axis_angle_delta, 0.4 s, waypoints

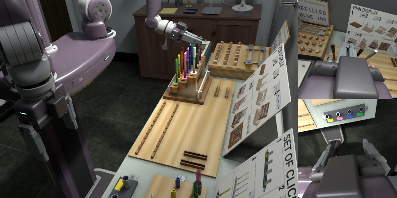R 251 -341 1095, 0 0 -100, 0 -100 0, 94. L 422 402 1046, 94 -1 -35, -1 -100 0, 11. Base. Camera 612 -634 1459, -33 76 -56, 93 35 -8

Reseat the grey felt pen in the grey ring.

right position: 0.0 0.0 0.0
left position: 0.0 -0.1 0.0; rotation: 0.60 -0.80 0.03 0.3; gripper: 2.3
base: 0.0 0.0 0.0
